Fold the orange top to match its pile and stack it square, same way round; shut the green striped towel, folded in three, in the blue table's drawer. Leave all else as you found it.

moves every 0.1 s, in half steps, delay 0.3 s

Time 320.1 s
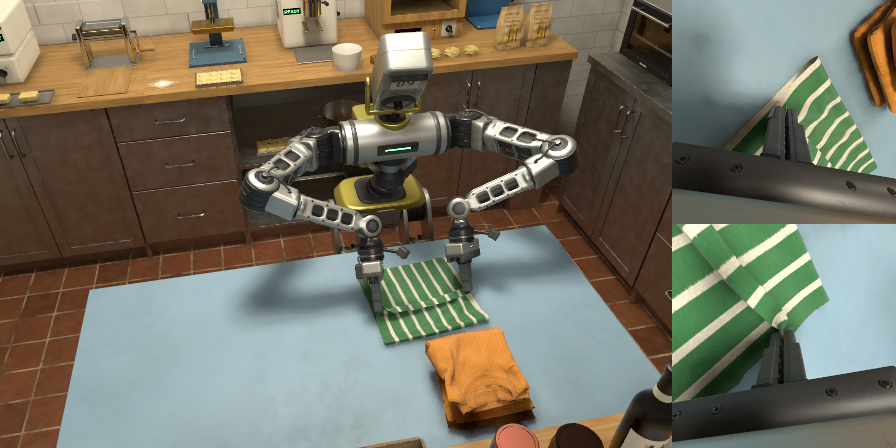C538 R523771506511581443490444418003e451697536 L582771523511582443443458429002e640696569

R500500500 L500500500
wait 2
R500500500500500500505 L501500502500500500510
L501500502500500500505
R501500502500500500505 L500500500500500500508
R499500503 L500500500
L499500503
hold
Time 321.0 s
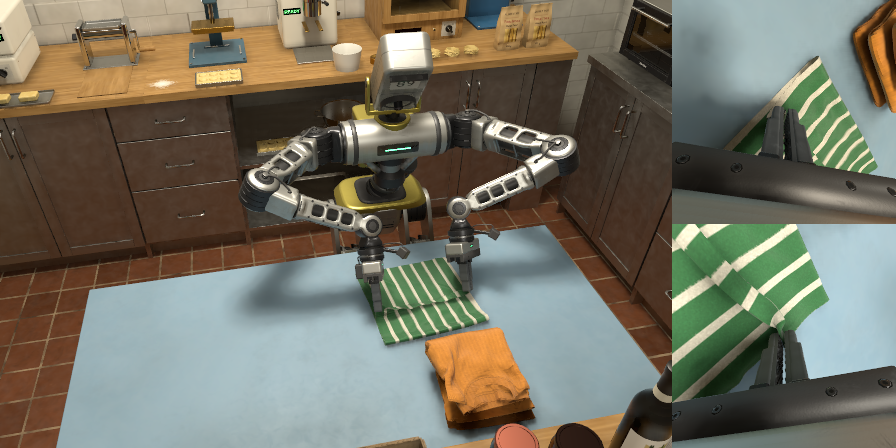C538 R523771506511581443490444418011e451697536 L582771523511582443443458429004e640696569

hold
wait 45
R501500502500500500505 L500500500500500500506
hold
R499500504500500500505 L499500503500500500505
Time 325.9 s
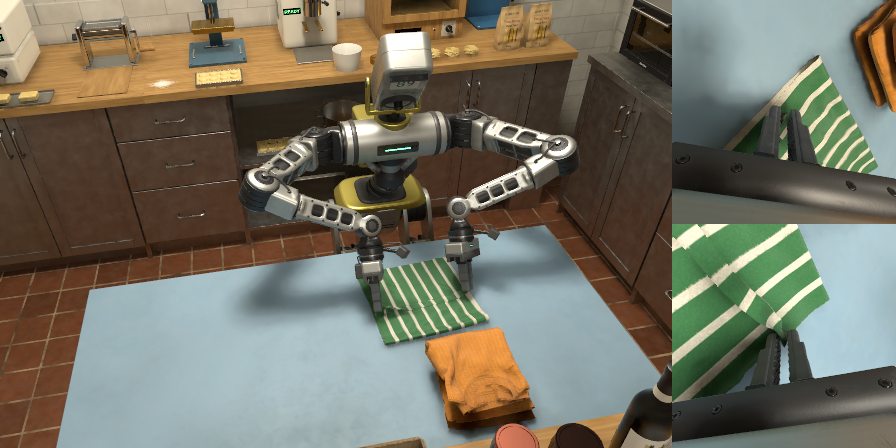C538 R523771506511581443490444418011e451697536 L582771524511582443443458429010e640696569

R499500504 L500500506
R498498507500502500504 L498500507500500500504
R499498509 L499498509
R498494513500500500500 L498494513
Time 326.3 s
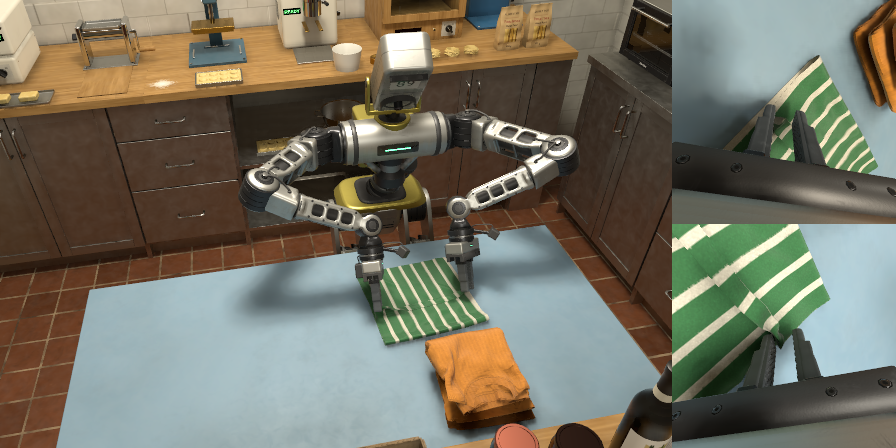C538 R523771507511581443490444418021e451697536 L582771524511582443443458429021e640696569

R496488520 L498486520
R495480525 L495480525
R495476529 L495476529
R495478529503500501500 L495478529501502497500
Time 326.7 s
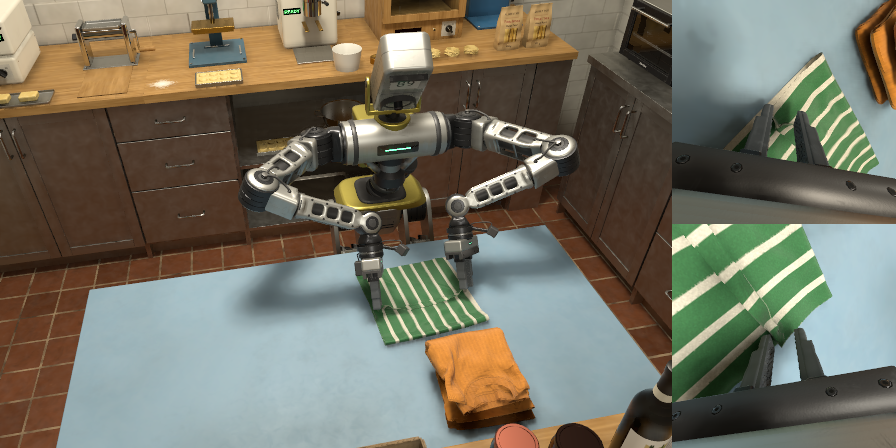C538 R522770509511581443489444418025e450697537 L582770526511582443443458429025e641696569

R494480527506502500500 L495480529505510496500e498478507
R494484527510506499500 L492484528511518494500
R494486527513508500500 L494486527516522491500
R493486525515508500500 L493486525518526490500
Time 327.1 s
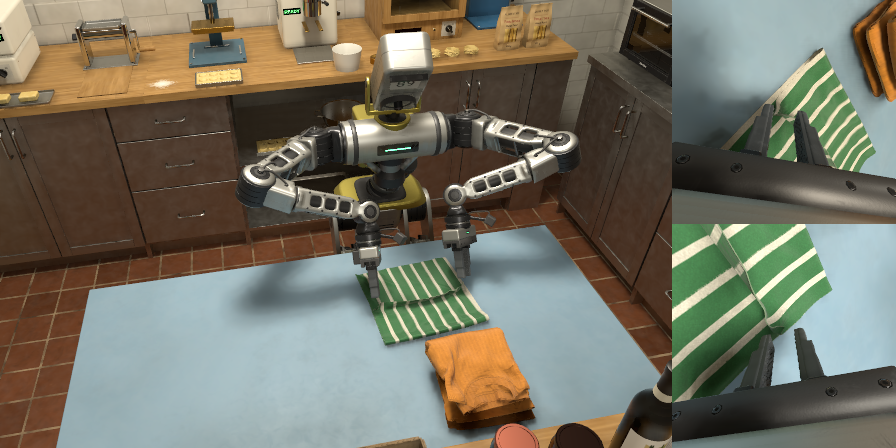C538 R521766514511581443489444418025e448694538 L581766531511582443442459429025e641694570

R493486525516506499500e492482509 L492486526518528490500
R492486526516508499500 L492486526517528488500
R493488525516508499500 L493488525517528488500
R493490523516508499500 L493490523518528490500
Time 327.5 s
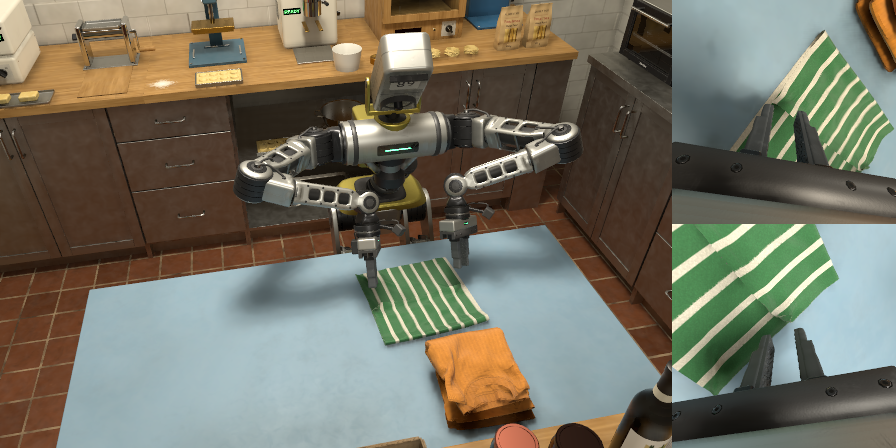C538 R520762521509586450485452414025e447692539 L579762538507587451429470437025e642688573

R492492521517508501500 L493492523518526490500e497480503
R494494521517508501500 L494494521516526491500e492478502
R494498521516508499500 L493498519516528491500e494488500
R494500521514508498500 L493500517514530491500e497496499
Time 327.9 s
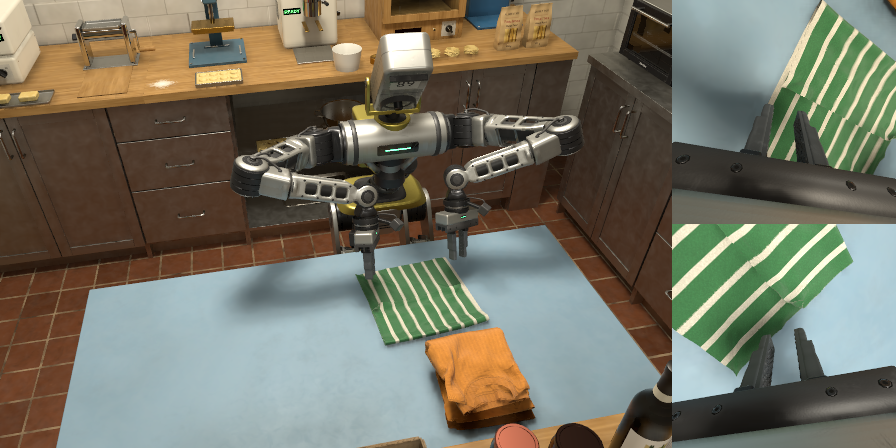C538 R518760526507591460480462410025e445689541 L578760543505591460416483449025e642684574

R495500518511508501500 L493502517513530494500e500498500
R495502518511510501500 L493502517511530496500
R495504516511510501500 L494504514512530498500
R494506514511508501500 L494506514512530498500
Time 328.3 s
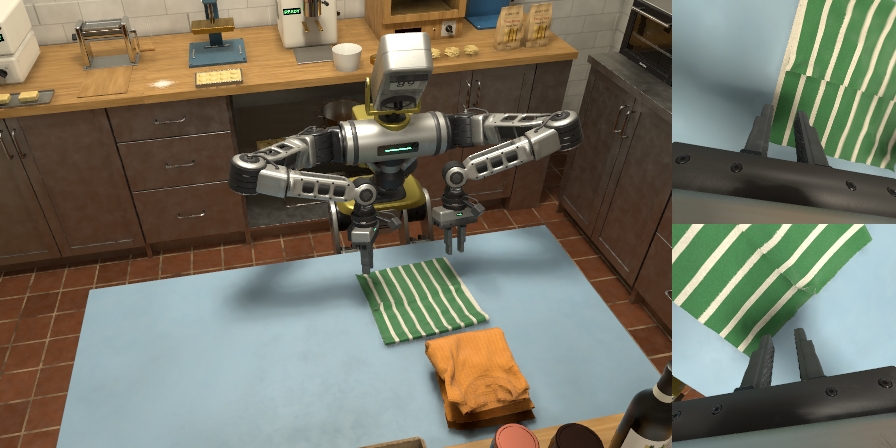C538 R516758531505596472473475407025e444689542 L576758548505596471405495469025e640681574

R496506514511508501500 L494506514510528497500
R497508516511510501500 L494506513510528497500
R494508514509510501500 L492508513510528497500
R495508512509508501500 L494508513510528499500
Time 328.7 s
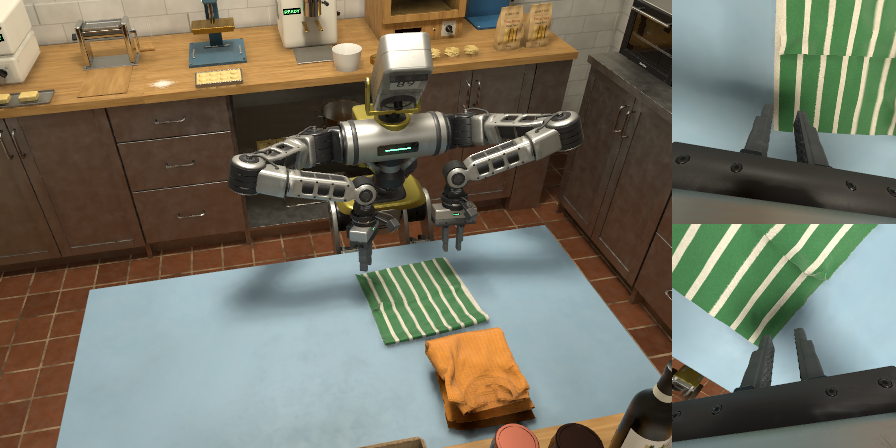C538 R515759535503598480467482407025e444689542 L574759552501598479400499492025e641682574

R495510512508508499500 L495510510508526499500
R497510511508508499500 L495510510508524498500
R497510511509506501500 L493510511510524497500
R497512509509506501500 L494510508508522498500e493500492
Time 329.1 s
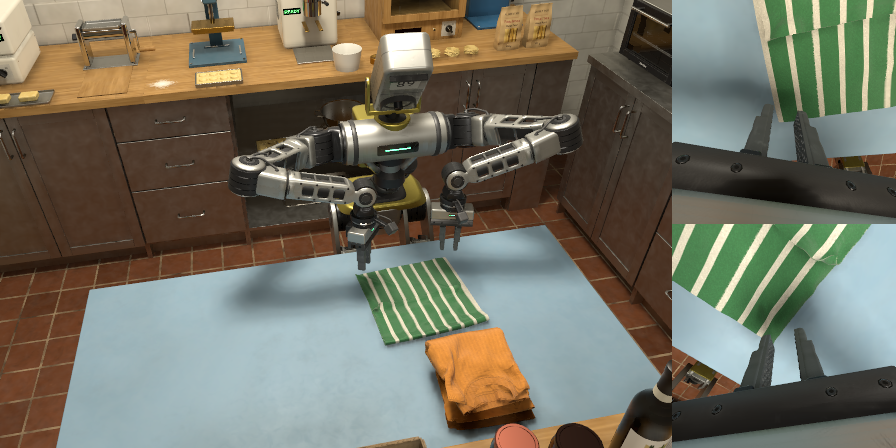C538 R514761537501599486461488409025e444690541 L573761554500599486401501511025e641683573

R497512509508506499500 L496512508508520498500e493500492
R496510508506506500500 L496512506508520498500
R498510507506506500500 L496512506506520498500
R498512507506506500500 L497512505506518500500
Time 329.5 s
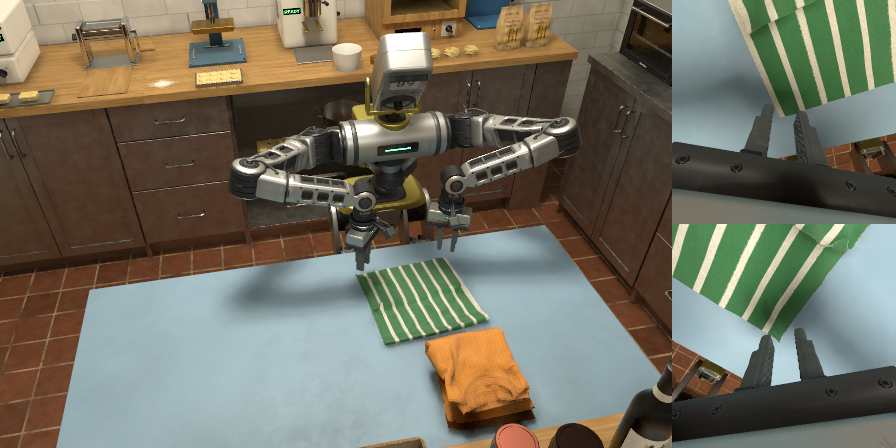C538 R514763540500600493456494410025e443692541 L572763557499600493405501531025e639684572

R497512505504506501500 L497510503506514500500
R499508503 L497508503504510499500
R501502502502500499500
hold
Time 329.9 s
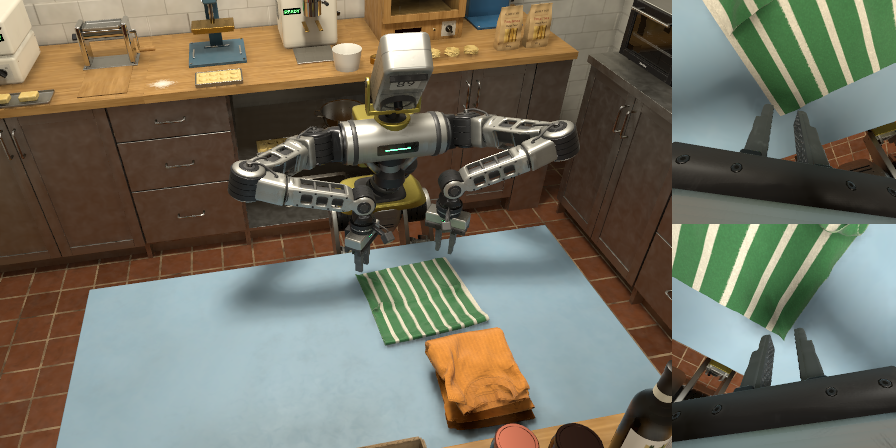C538 R513766542500600498452499412025e443693541 L571766558499600498411500545025e638686570

hold
hold
R498508501 L501506502
R498516501 L501514502
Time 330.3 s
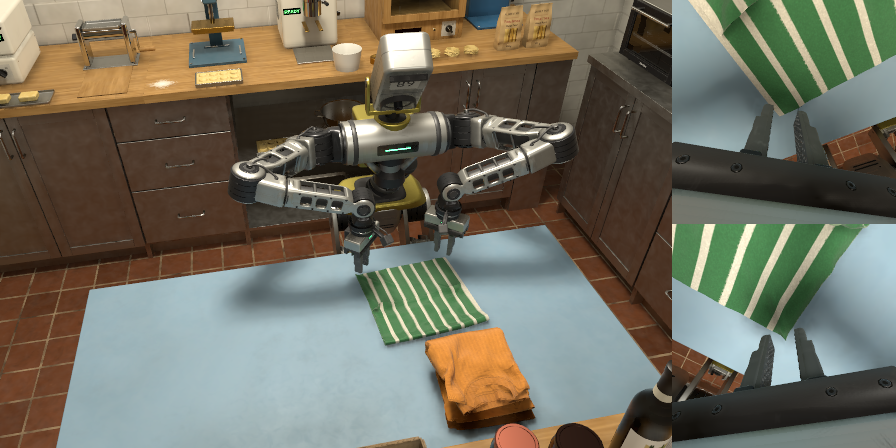C538 R513767542500600500451500413025e443694541 L570767558500600500413500549025e637687569

R499520503 L503520503
R497524503e501504497 L503524503
R497524503 L502524506
R499524503 L501524504500502500500
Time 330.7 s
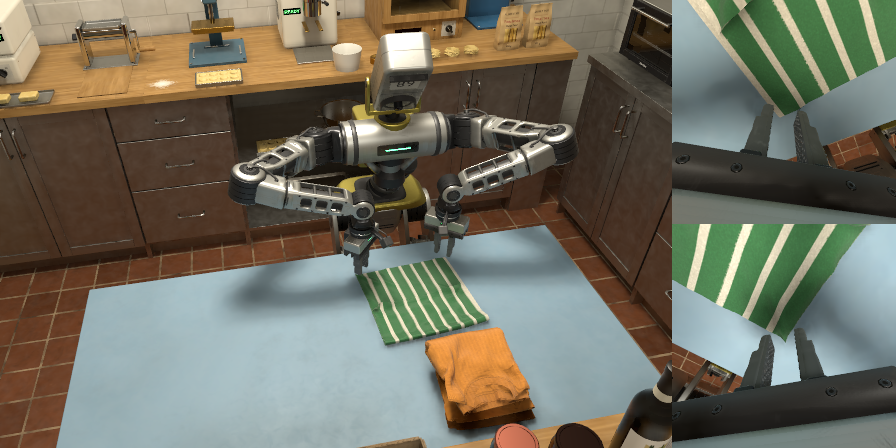C538 R513769542500600500451500413025e443695541 L571769558500600500413500549025e637688568

R499522503 L501522504
R499516503 L503516501
R498508501 L503508501
hold
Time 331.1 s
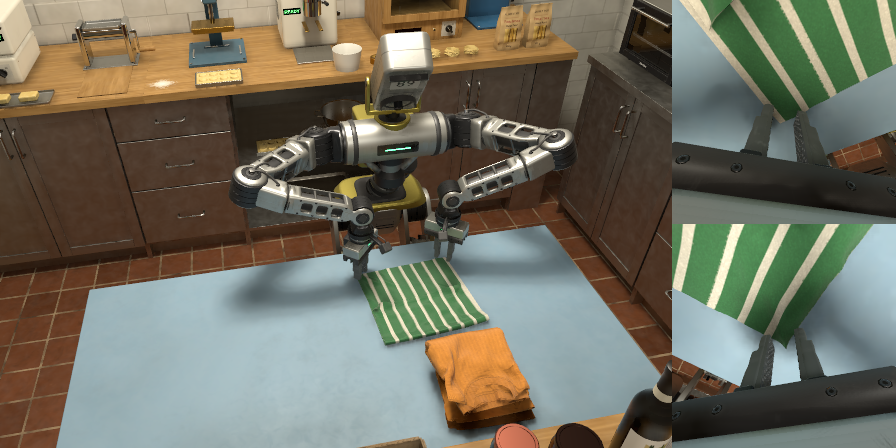C538 R512774543500600500451500413025e444697540 L571774559500600500413500550025e637691567

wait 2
R500502500 L500502500
hold
R500504500 L500502500
L500502500
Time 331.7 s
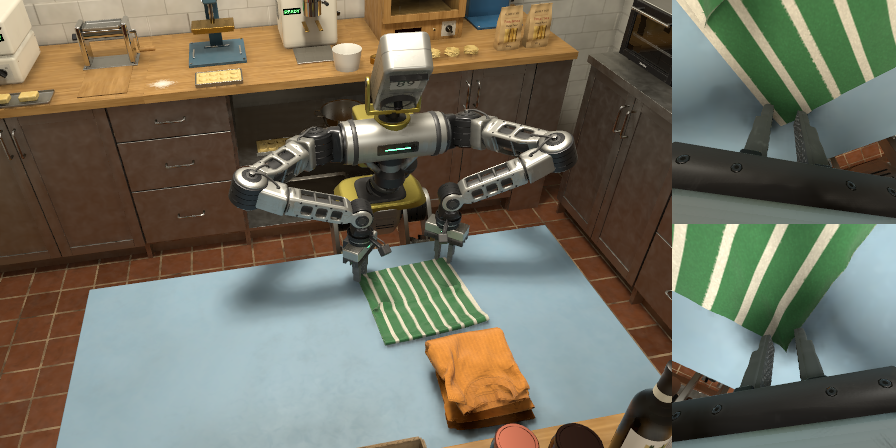C538 R512776543500600500451500413025e444698540 L571776560500600500413500550025e637692567

R500502500 L500504500
R500502500
R500502500500500500495 L499502498500500500495
R500504500
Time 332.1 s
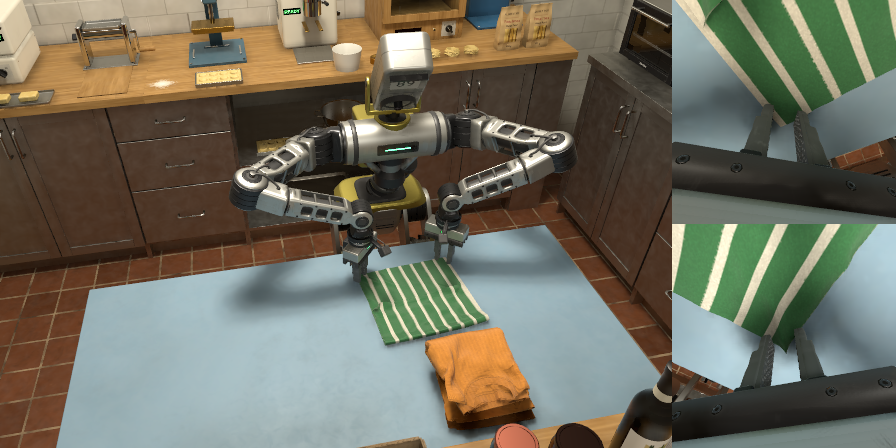C538 R512777543500600500451500413025e444698540 L571776560500600500413500550025e637692567

L500502500
R500504500 L500504500
R500504500500500500495 L500504500500500500495
R500506500
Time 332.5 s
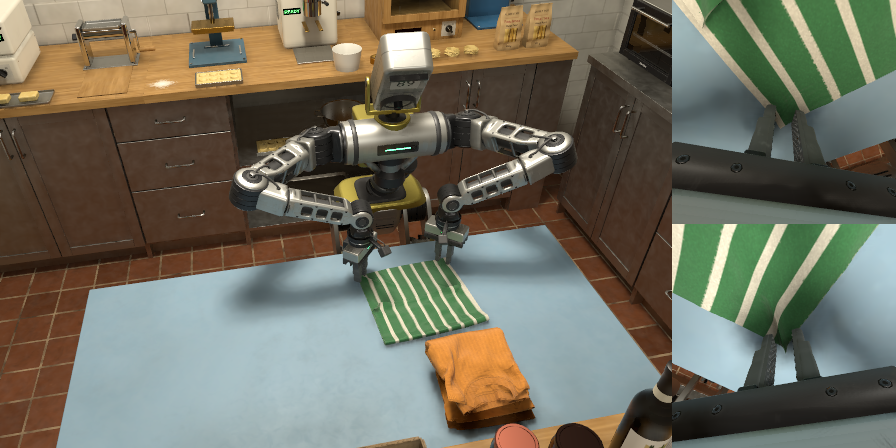C538 R512777543500600500451500413020e444699540 L571777560500600500413500550020e637693567

hold
L500504500
R500504500500502500495 L500504500500500500495
hold
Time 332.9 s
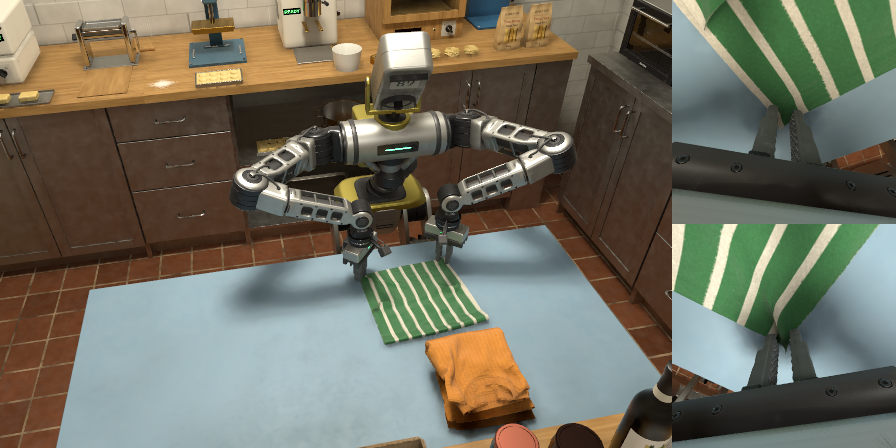C538 R512777543500600500451500413015e444699540 L571777560500600500413500550015e637693567

L500504500502500499497
hold
R500506500501500502497
R500506500501500502505
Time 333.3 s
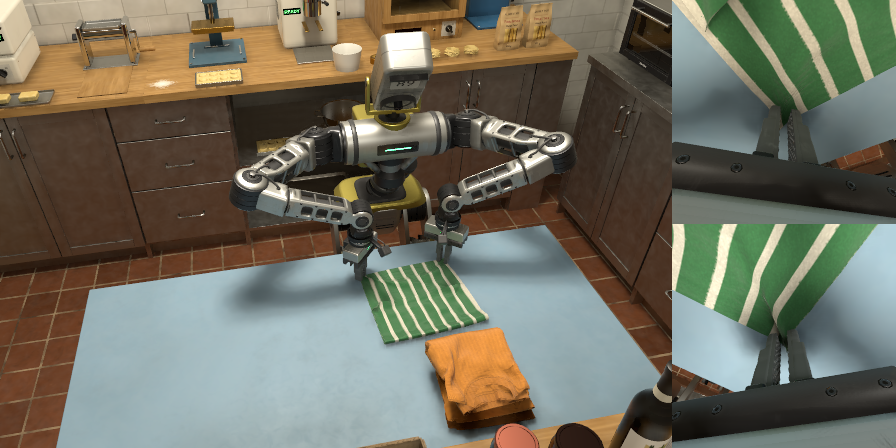C538 R512777543500600499450500413010e444699540 L571777560500600500413500550005e637693567

hold
hold
R498504501502500499495 L502506499500500500495
hold
R499506498
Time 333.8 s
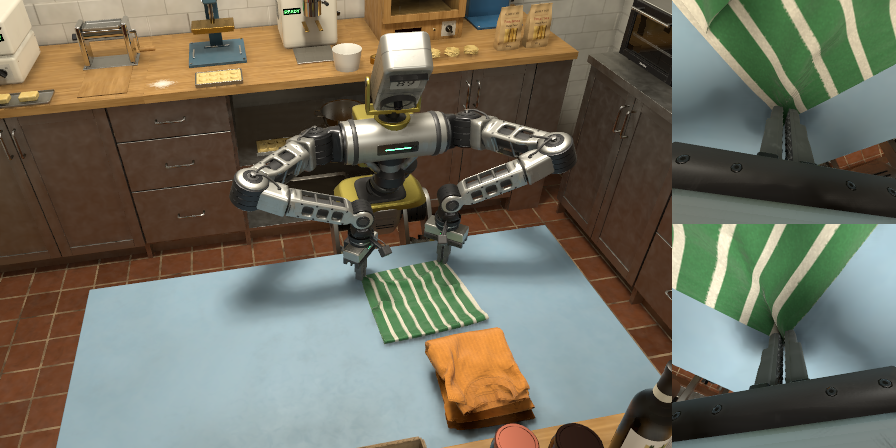C538 R512777543500600499450500413005e444699539 L571777560500600500413500550005e637693567

hold
L500504500
hold
R498504501 L502506499
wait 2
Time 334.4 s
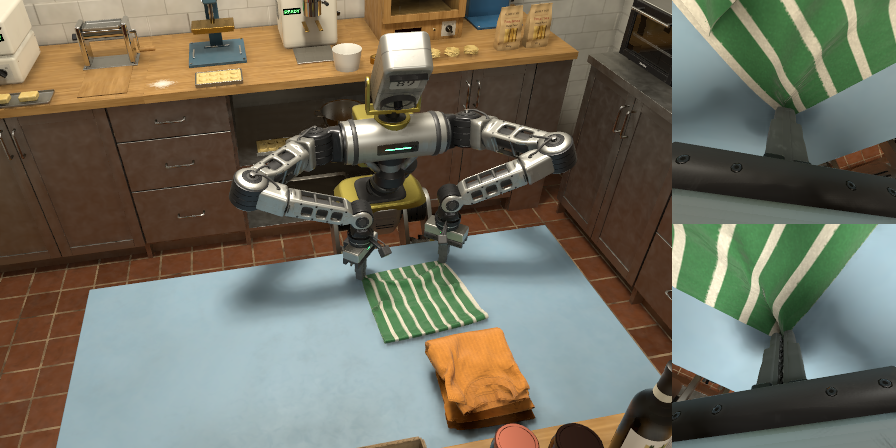C538 R512777543500600500450500413002e444699540 L571777559500600500413500550000e637693567

hold
L501494502
L501488504499498498510
L501486502499498498509
L500488500500500500509
L500492500
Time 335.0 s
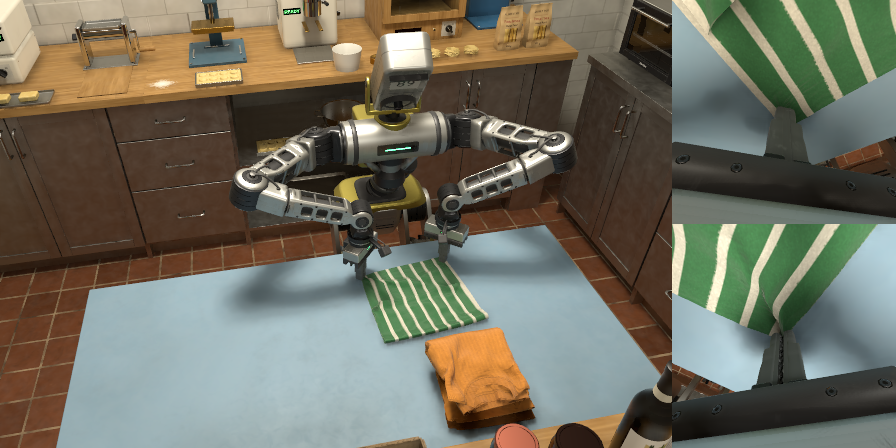C538 R512777543500600500450500413002e444699540 L571776560500600500413500550000e637693567

L500496500500500500515
hold
L499498498
hold
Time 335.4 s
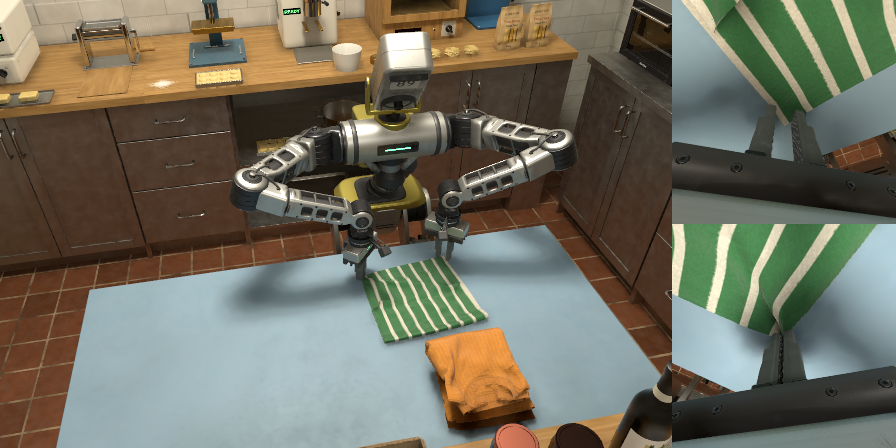C538 R512777543500600500450500413002e444699540 L571774560500600500413500549028e637691567

hold
hold
L500504500
L499508503500500500503
L497510503
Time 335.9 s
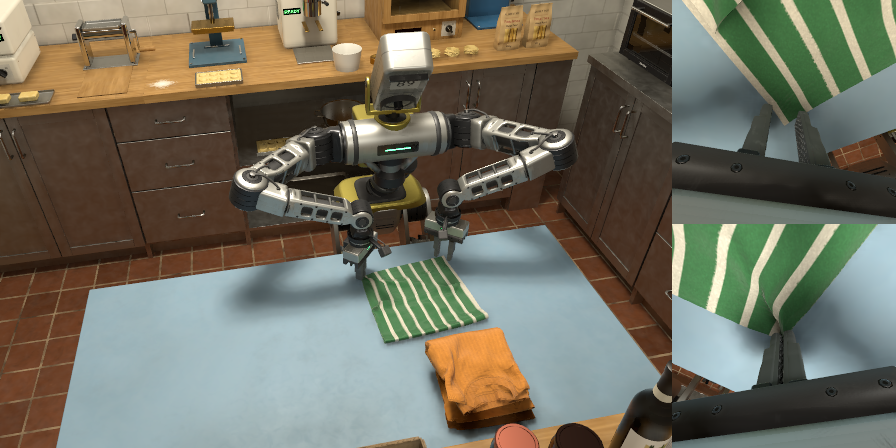C538 R512777543500600500450500413002e444699540 L571773560500600500413500549028e637691567

L496510501
L496510501
L497508503
hold
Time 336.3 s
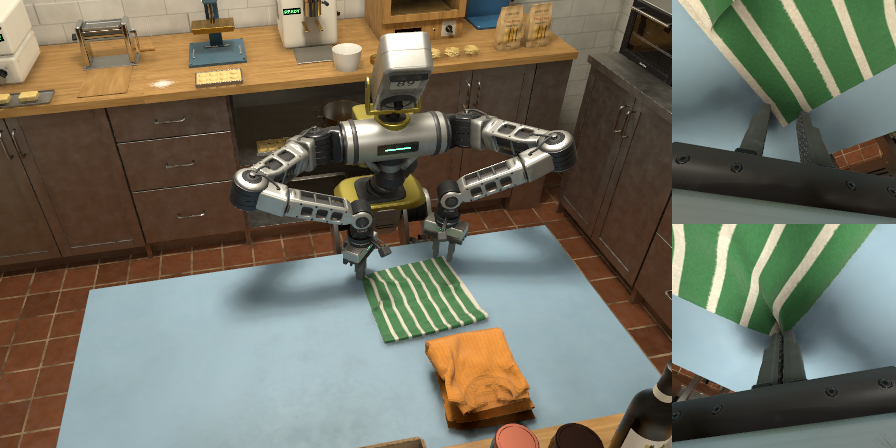C538 R512777543500600500450500413002e444699540 L571775560500600500413500549031e637692567

L500502500
hold
hold
hold
hold
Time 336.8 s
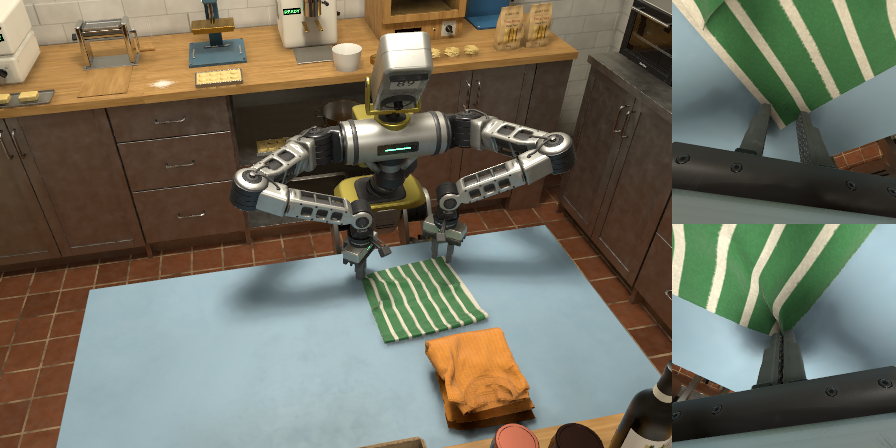C538 R512777543500600500450500413002e444699540 L570776561500600500413500549031e636693566

hold
L500504500
L500506500
L500506500
L500506500502500499500
hold
L500506500500500500495
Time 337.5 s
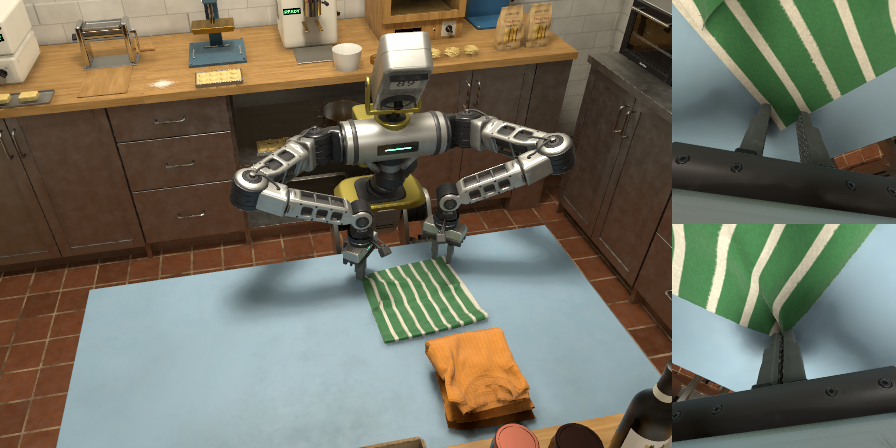C538 R512777543500600500450500413002e444699540 L570777561500600500413500549031e636693566

hold
L500506500
hold
L500504500502500499495
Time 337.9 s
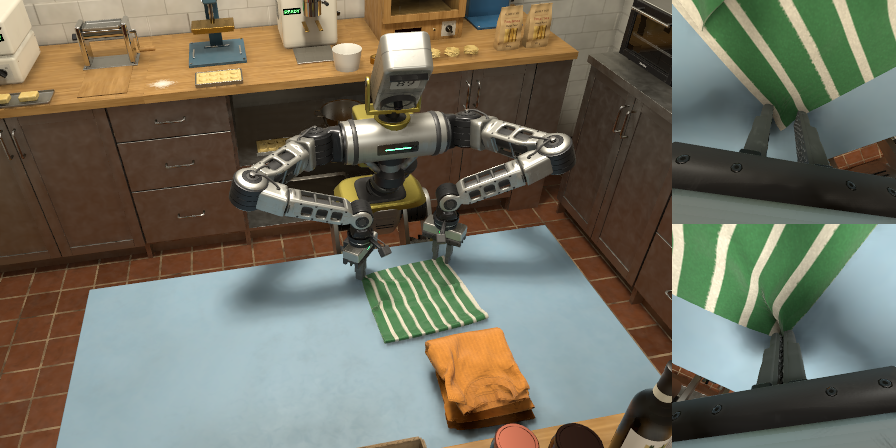C538 R512777543501600500450500413002e444699540 L570777561500600500413500549026e636693566

hold
L500506500
hold
L500506500500500500495
hold
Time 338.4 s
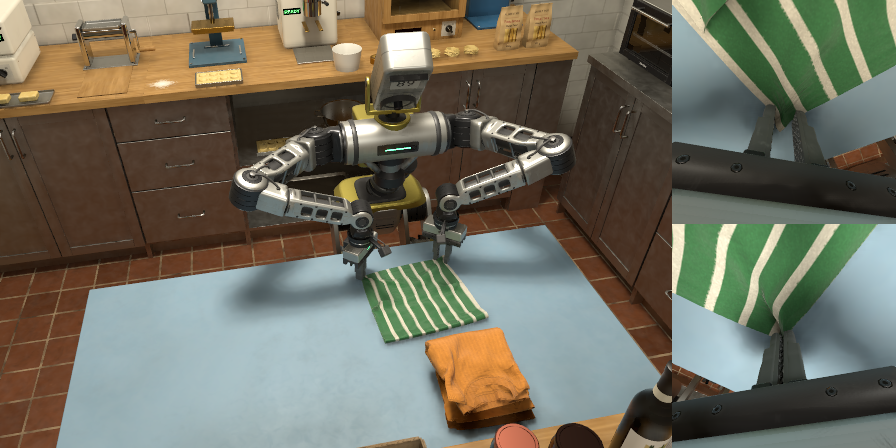C538 R512777543501600500450500413002e444699540 L570777561500600500413500549021e636693566

L502506499500500500497
hold
L502506499502500499497
hold
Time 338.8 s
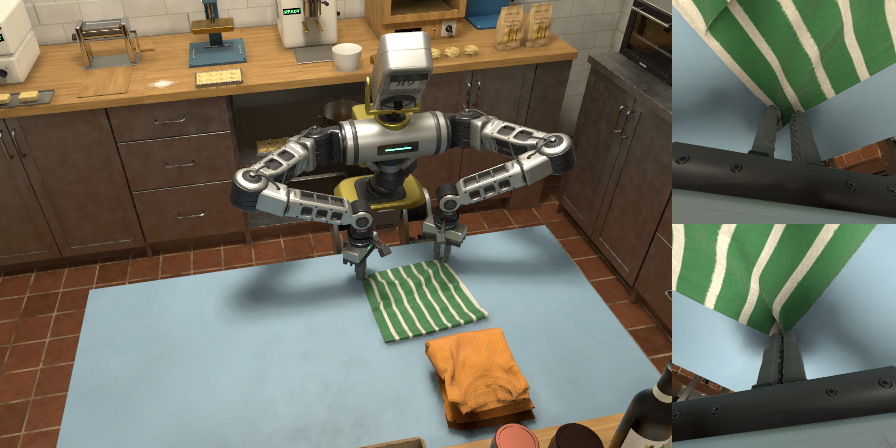C538 R512777543501600500450500413002e444699540 L570777561500600500413500549016e636693566

hold
hold
L501506502499500498497
hold
L503506501500500500497
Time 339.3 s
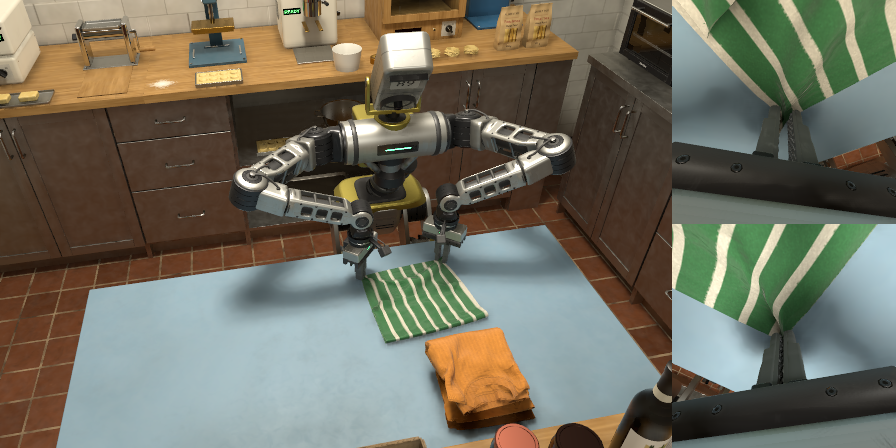C538 R512777543501600500450500413002e444699540 L570777560499600500413499549011e636693566

hold
hold
R497504499
L503506501
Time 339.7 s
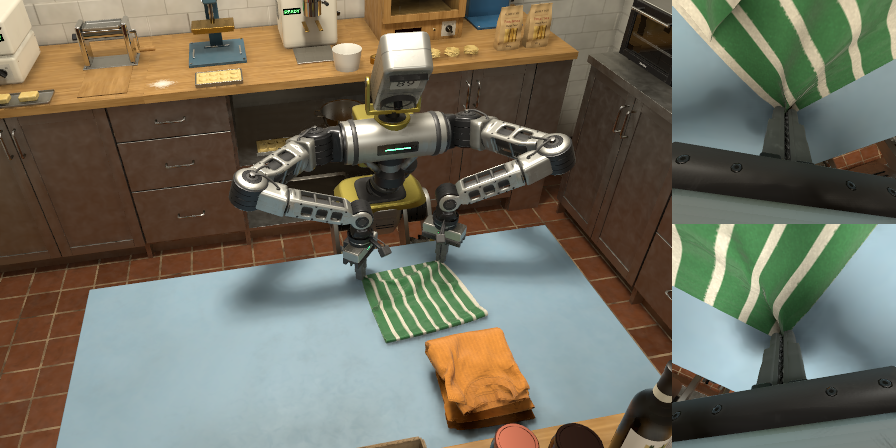C538 R512777543501600500450500413002e444699540 L570777560499600500413500549002e636693566

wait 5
R498496501 L503500501501500497500
R497488503499500503500 L503494501
R496482508 L503486501501500497500
R497478509 L503480503
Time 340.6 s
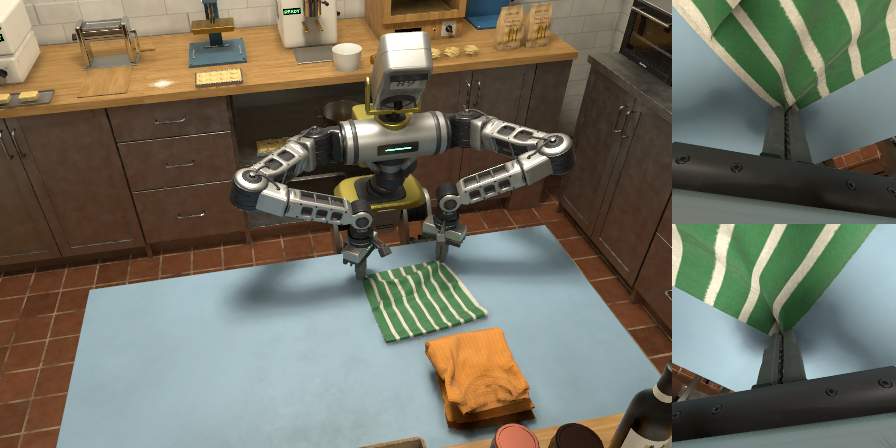C538 R512777543501600500450501413002e444699540 L570777560499600500413500549002e636693566

R495476512 L501478504
R494478514 L501478504
R493480517 L504480505501500497500
R495482518 L504480505
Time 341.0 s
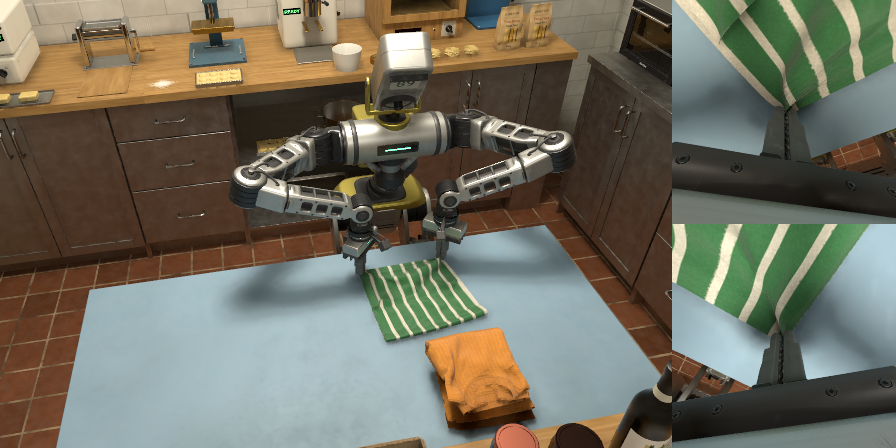C538 R512773545500600500450500413002e443697540 L570773561500600500413500549002e636692566

R495484516 L504482507
R494488514 L506486506
hold
hold
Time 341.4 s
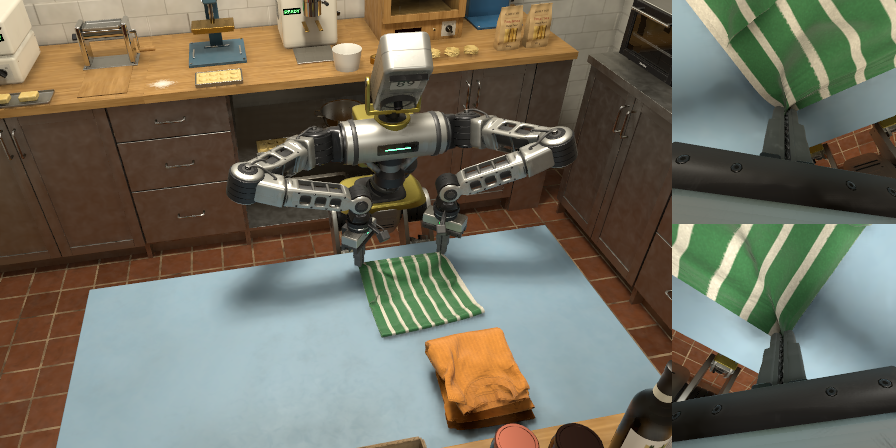C538 R511768549500600500450500413002e442695541 L570769561500600500413500549002e637689568

R496500501
hold
hold
hold
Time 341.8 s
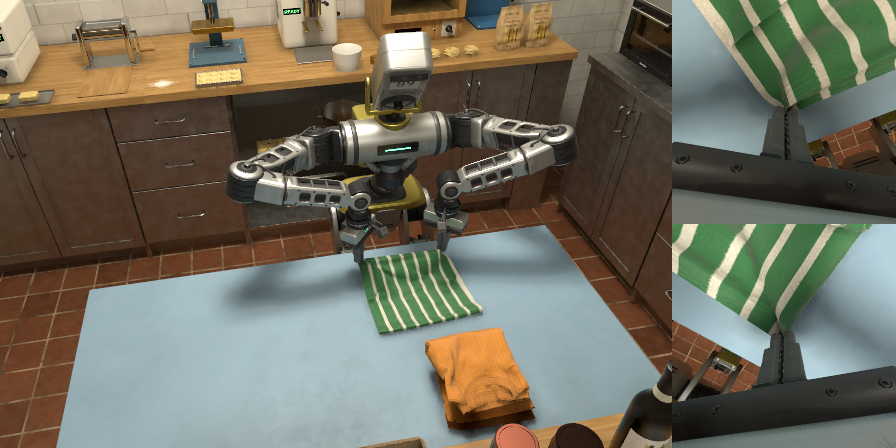C538 R511767550500600500450500413002e441694542 L570767562500600500413500549002e638688569

hold
B495500500
B483500500
B468500500
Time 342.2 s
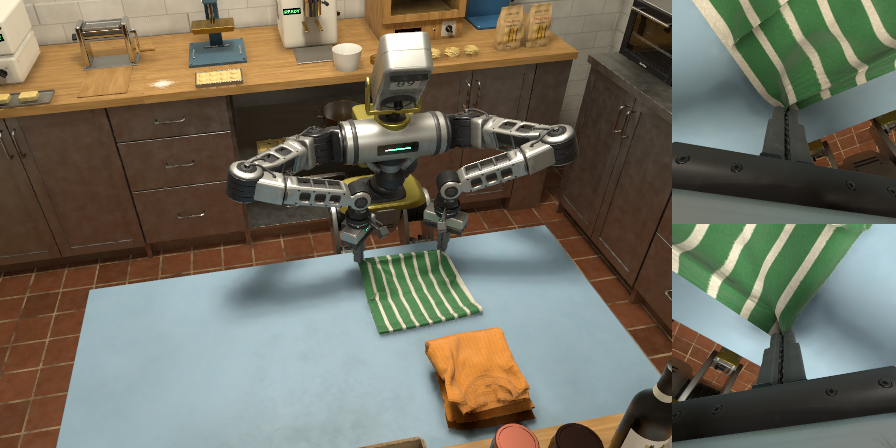C538 R511767551500600500450500413002e441694542 L570767562500600500413500549002e638688569

R496498501499500503500 B455500500
B448500500
B447500500
B453500500
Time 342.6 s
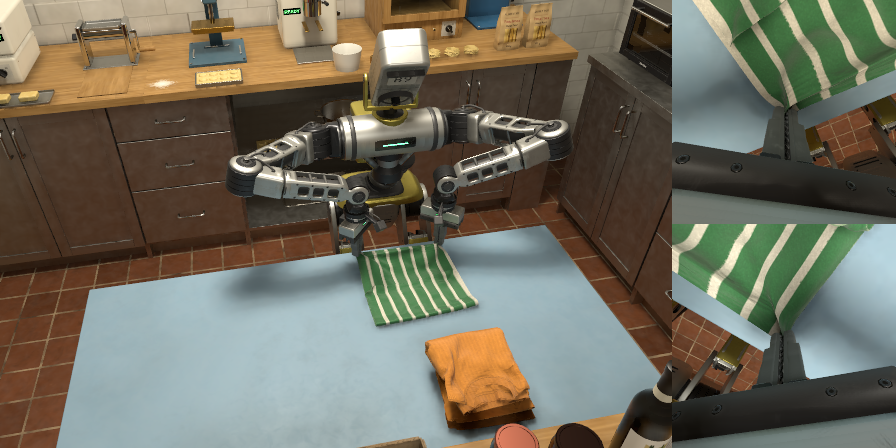C538 R509767560500600500450500413002e440694549 L568768571500600501413500549002e636688575

B464500500
B478500500
R497502497
hold
